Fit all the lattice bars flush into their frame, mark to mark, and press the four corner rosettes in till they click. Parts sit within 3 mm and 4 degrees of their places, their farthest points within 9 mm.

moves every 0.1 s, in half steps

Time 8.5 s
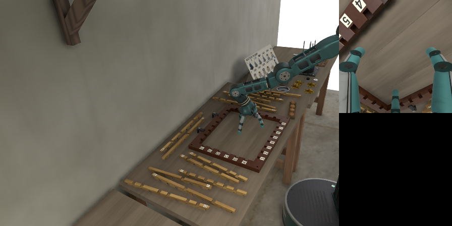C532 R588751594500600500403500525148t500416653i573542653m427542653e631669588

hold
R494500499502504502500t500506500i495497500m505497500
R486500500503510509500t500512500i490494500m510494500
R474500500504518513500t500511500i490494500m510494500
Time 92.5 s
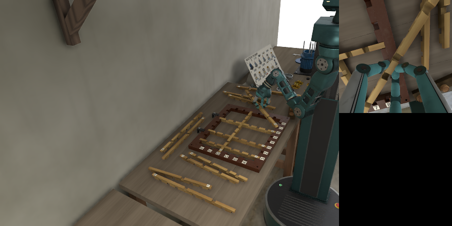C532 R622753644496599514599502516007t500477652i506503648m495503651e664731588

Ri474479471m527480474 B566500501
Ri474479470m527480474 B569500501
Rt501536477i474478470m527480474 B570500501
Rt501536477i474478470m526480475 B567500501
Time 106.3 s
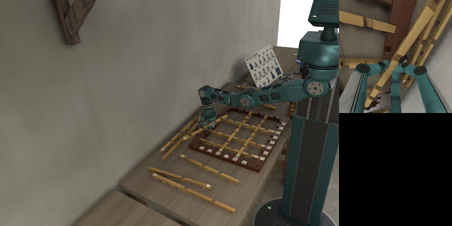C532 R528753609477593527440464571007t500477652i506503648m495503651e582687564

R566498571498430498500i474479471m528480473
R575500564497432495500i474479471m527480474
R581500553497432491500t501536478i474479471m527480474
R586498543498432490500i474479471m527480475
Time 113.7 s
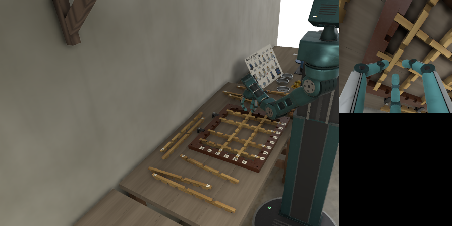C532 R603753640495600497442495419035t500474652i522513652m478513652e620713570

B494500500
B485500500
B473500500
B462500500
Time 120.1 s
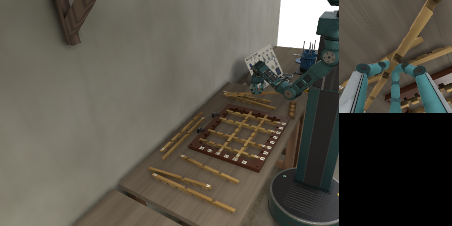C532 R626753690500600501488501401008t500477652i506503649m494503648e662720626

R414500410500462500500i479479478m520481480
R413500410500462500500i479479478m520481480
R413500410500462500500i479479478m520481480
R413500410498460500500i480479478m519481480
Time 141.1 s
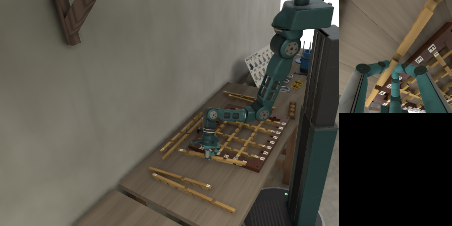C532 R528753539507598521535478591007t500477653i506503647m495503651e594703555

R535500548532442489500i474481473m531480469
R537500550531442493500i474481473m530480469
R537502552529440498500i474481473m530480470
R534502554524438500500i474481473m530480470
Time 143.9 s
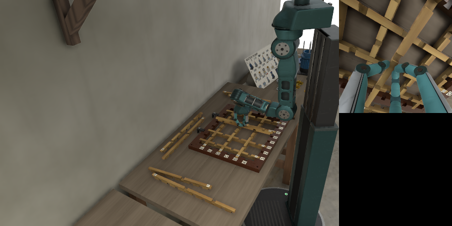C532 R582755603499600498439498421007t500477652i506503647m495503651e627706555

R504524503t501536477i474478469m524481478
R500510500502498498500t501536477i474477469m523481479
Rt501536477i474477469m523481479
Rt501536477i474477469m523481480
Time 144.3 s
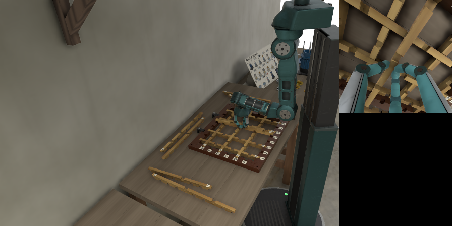C532 R583758603502600501442502419007t500477652i506503647m495503651e628706555

Rt501536477i474477469m523481480
Rt501536477i474477468m522481480
Rt501536477i474477468m522481480
Rt501536477i474477468m522481480
R500500500t501536477i474477468m521481481
R498504500504500501500t501536477i474477468m521481481
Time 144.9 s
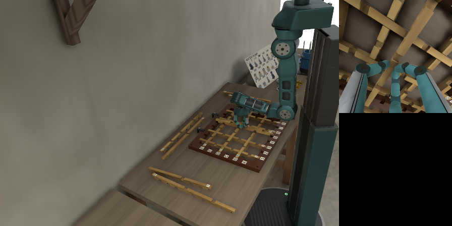C532 R583758603501600501441502419007t500477652i506503647m495503652e628706555

R496508501506500503500t501536476i474476467m521481481
R498514502t501536476i474476467m521482481
R498518500t501536477i474476467m520482482
R500520500t500535479i473484475m535480463
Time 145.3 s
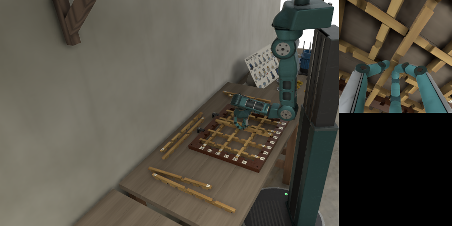C532 R582761604500600504441503419007t500477652i506503647m495503652e629706554

R500520500
R500520500
R500518500
R500512500
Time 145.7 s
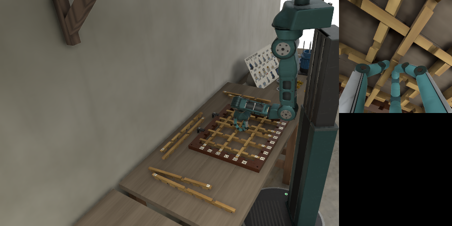C532 R582764604500600504441503419007t500477652i506503647m496503651e629706555

hold
hold
R500506500t500519491i485491489m520489484
R500504500t500501500i499500500m501500500
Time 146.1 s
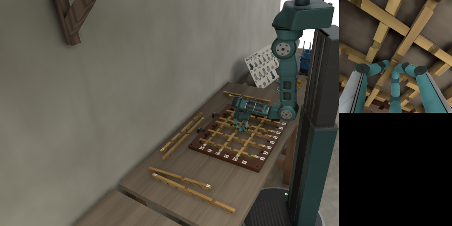C532 R582764604500600504441503419007t500476652i506503647m495503651e629706554

R500502500t500499500i501500500m499500500
Rt500499500i501501500m499501500
R498498500t500500499
R496494499m499501500
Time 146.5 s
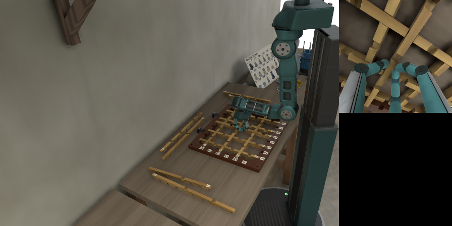C532 R582764603500600504441503419012t500473653i508504647m494504652e629706554

R496482499
R496474497498500502500t500499500i502501500m498501500
R495478491495500503500t500495500i509505503m491505500
R494488487491500505500t500496500i511507504m486508500
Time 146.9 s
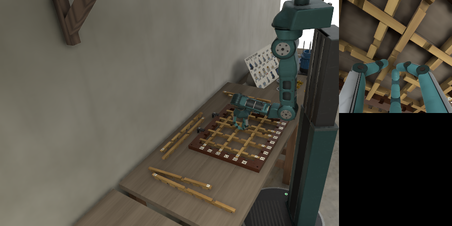C532 R581760602499600502441501419021t500470652i512507649m489506652e629706554

R494498487491500507500t500499500i511506504m487508501
R495504491491500507500t500503500
R499512496t500504500i504502501
R498516500t500504500i503501501
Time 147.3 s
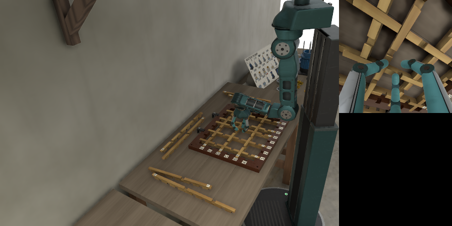C532 R580761601495600497441495419034t500473652i521512652m478512653e629706554

R498518500
R498518498
R497518495
hold
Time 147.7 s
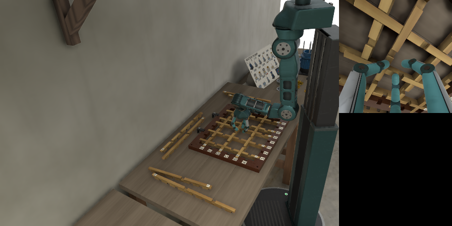C532 R581762601496600498441496419034t500475651i522513652m478513653e629706554

Rt500499502
R497516495
hold
R497508495t500499503
R497500495
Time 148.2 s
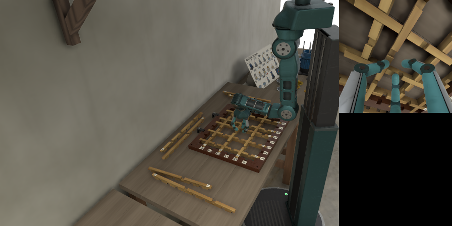C532 R580761601496600498441496419034t500474653i522513652m478513653e629706554

R497486495t500499502
R494474499498498502500
R477462505500488500500t500500499
R454460509502476498500
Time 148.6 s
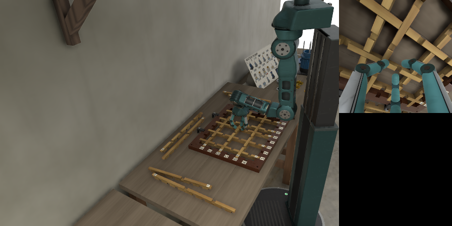C532 R577756601496600497446496416035t500474654i522513652m478513653e628706555

R423474515505460497500t500500499
R400488521507450497500
R385498523507442497500
R381498524509440497500
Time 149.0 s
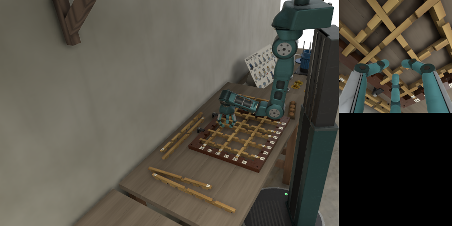C532 R557753605499600501479501402035t500474653i522513652m478513653e615706561

R381500522508438499500
R381500522508438501500
R383500523510438503500
R381498524510438503500
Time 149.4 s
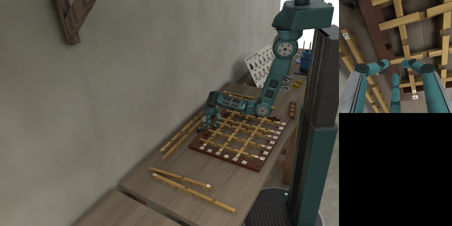C532 R533753610498600507523507403035t500474653i522513652m478513653e601704566

R381500524510438503500
R381500524507440505500
R385500523507440507500
R391500524507442507500
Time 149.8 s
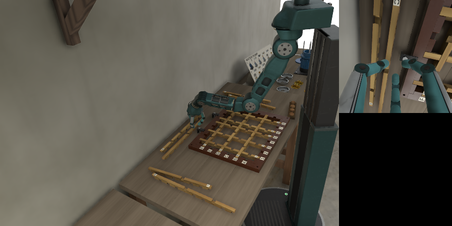C532 R508753615492599510561512422035t500474653i522513652m478513653e587699572

R404506522507450507500
R420514518505458507500
R446524512503470507500
R471530508501484504500
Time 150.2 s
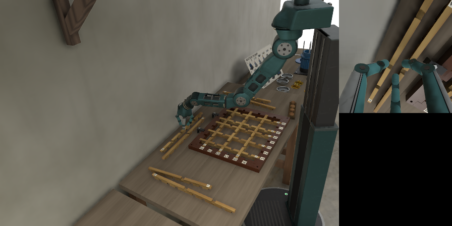C532 R493756618487599510579517441035t500474653i522513652m478513653e576693577

R490522502500494502500
hold
R502502500
hold
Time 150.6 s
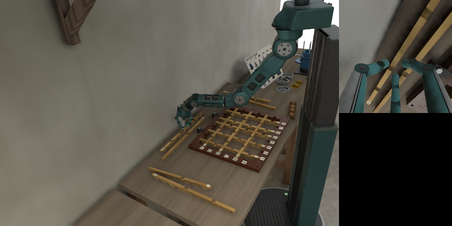C532 R493758618486598510580517442035t500474653i522513652m478513653e575692578

hold
hold
hold
R500514500
R502528502
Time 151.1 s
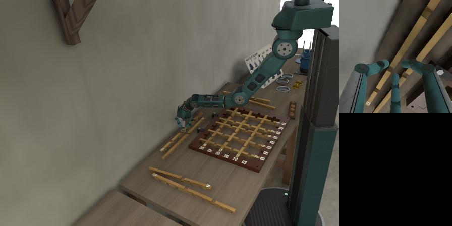C532 R493759618486598510580517442035t500474653i522513652m478513653e575691578

R502536502
R500532502t500504500i498499500m503498500
R500524500t500506500i496498500m505497500
R500514500t500506500
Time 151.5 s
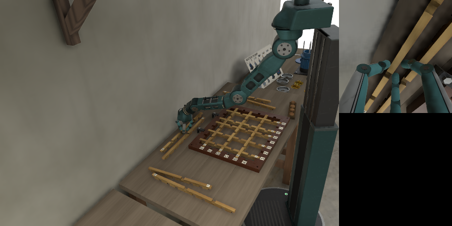C532 R493766619486599510580517442028t500478653i520511652m481511653e572690579

R500508498t500506500i496497500m505497500
Rt500500499i496497500m505497500
R502502498i496497500m500500499
Rt500500499i495497500
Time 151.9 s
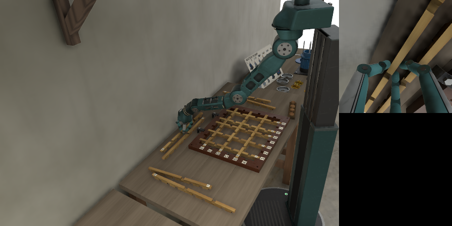C532 R493767619486598510580517442023t500478653i516509653m484509653e572690579

R502500498i495497500
R502500498i495497499
Ri494497499
Ri494497499
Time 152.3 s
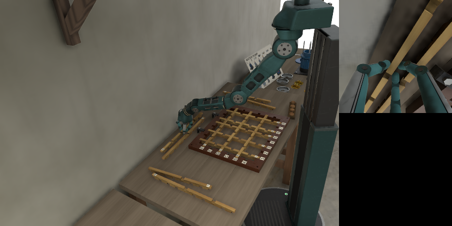C532 R493767618486598510580517442022t500477653i512507653m483510652e573690579

Ri494497499
Rt500502499i493496499
R500500500i493496499
Rt500509496i490494494m507496497
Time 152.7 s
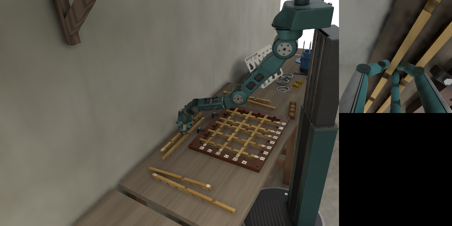C532 R493767618486598510580517442020t500476653i509505654m483510652e573690579

Rt500523489i476486481m523487486
Rt500534480i465479465m534480473
Rt500536477i464479462m528484475
Rt500538476i467480465m523486479
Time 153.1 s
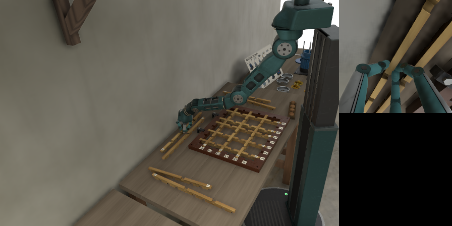C532 R493767618486599510580517442007t500477653i505503651m494503646e573690579

Rt500536477i467480466m523486480
Ri468480466m522486480
Ri468479466m522486480
R500496500i468479467m522486481
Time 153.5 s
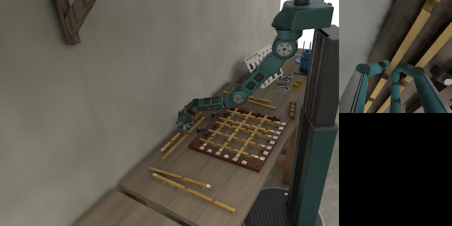C532 R493767618486599510580517442007t500477652i505503651m494503646e573690579

R500480500i468479467m522485481
R502462498i469479467m522485481
R509444491i469478467m521485481
R525438482i469478467m521485481
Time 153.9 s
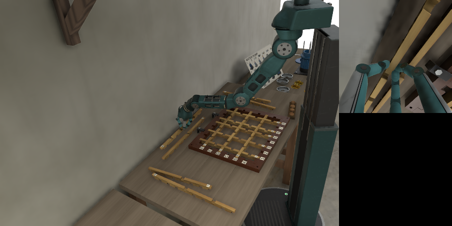C532 R494758617486598510580517442007t500477652i505503651m494503647e576693577

R555450460t500537477i469478467m521484481
R582472438i469477467m521484481
R600490424i470477467m520484481
R605496419i470477467m520484481
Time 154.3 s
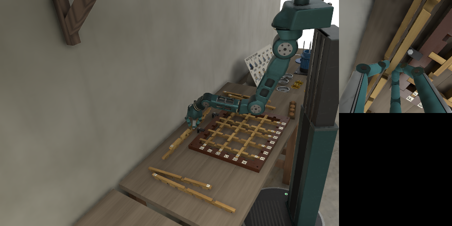C532 R511753605486598510580518442007t500477653i505503651m494503647e593702569

R607500421i470477467m520484482
R602502425i470477467m520484482
R591502431i470476467m519484482
R578502441i471476467m519484482
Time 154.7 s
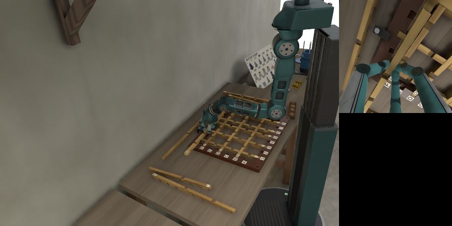C532 R531753590485598510580518442007t500477653i505503651m494503647e616706561

R560502454i471476467m519483482
R544502466t500537476i471476467m519483482
R523500481i471476468m518483483
R509500493i471476468m518483483
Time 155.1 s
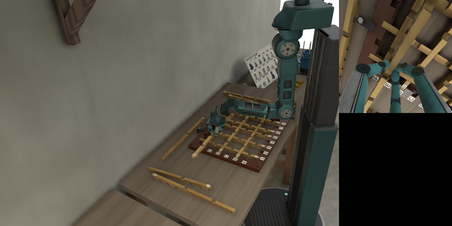C532 R539753584486598510580518442007t500477652i505503651m494503647e626706559

Ri471476468m518483483
Ri472475468m517483483
Ri472475468m517483484 B500500501
R500500500i472475468m517483484 B500500511
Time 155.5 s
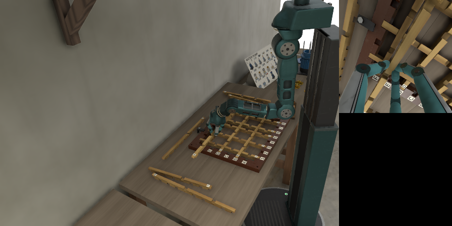C532 R539753584486599510580517442007t500477652i505503651m494503647e626706559

Ri472475468m517483484 B500500526
Ri472475469m516483485 B500500539
R498500498i473475469m516483485 B500500537
Ri473475469m516483485 B500500522
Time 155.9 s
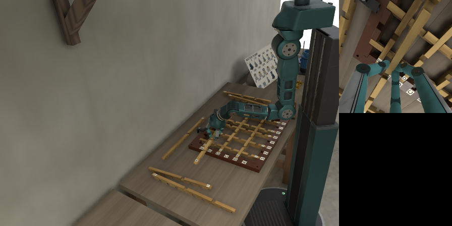C532 R537753574485599509585517450007t500477652i505503651m494503647e626706558

Rt500538476i473475469m515483485 B495500505
R502498502i473474469m515483485 B485500495
Rt500538475i473474469m515483485 B472500492
Ri473474469m515483486 B460500491
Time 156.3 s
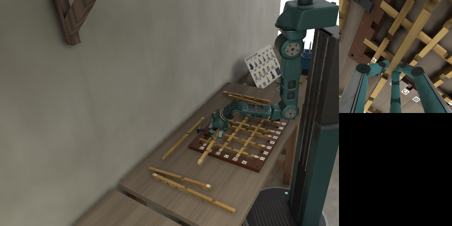C532 R543753575486599509585517449007t500477652i505503651m494504647e631706558

Ri474474469m514483486 B449501489
R508496499i474474469m514483486 B441501487
Ri474474469m514483486 B435501487
Ri474474470m513483487 B432501488
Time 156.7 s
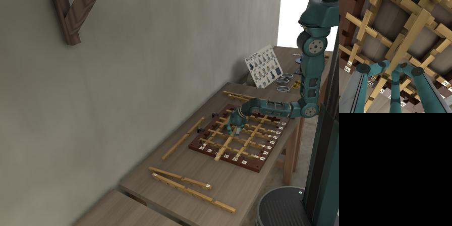C532 R566753578485599509583517447007t500477652i505503651m494504647e655706557

Ri474473470m513483487 B432501487
Ri475473470m513483487 B435501487
Ri475473470m512482487 B439501488
Ri475473470m512482488 B446501489
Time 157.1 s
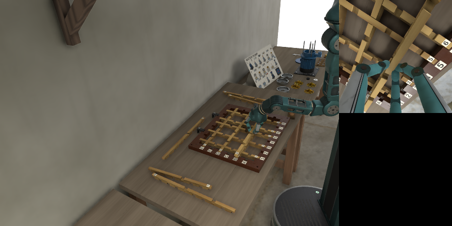C532 R597753580486598510580517443007t500477652i505503651m494504647e682706556

Ri475473471m512482488 B456500492
Ri475473470m511482488 B468500495
Ri476473470m511482488 B481500496
Rt500538474i476473470m511482488
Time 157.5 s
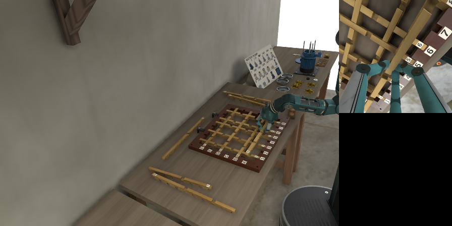C532 R610753580485598510580518442007t500477652i505503651m494504647e696706555

Ri476472471m511482489
Ri476473471m510482489
Ri476473471m510482489
Ri476473471m510482489
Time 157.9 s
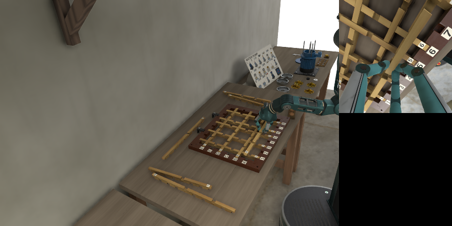C532 R608753580486599510580517442007t500477652i505503651m494504647e696706555

Ri476473471m510481489
Ri476473472m510481489
Ri476473472m509481489
Ri476473471m509481489
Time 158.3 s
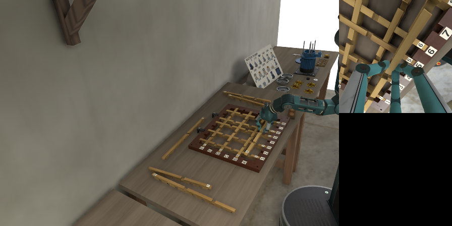C532 R609753580486598510580517442007t500477652i505503651m494504647e696706555

Ri476473471m509481489
Rt501538474i476473471m509481489
R502498500498500498500t501538474i476473472m508480489
R500500500493500491500t501538474i476473472m508480489
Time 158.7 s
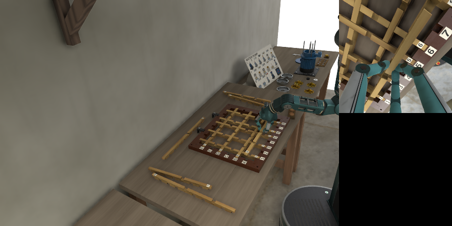C532 R609753580487599509580516442007t500477652i505503651m494504647e696706555

R496506499490500486500t501538474i476473472m508480489
R494512499488498484500t501538474i476473472m508480489
R498522500490498486500t501538474i476473472m508480489
R500528500493500491500t501538474i476473472m508480489
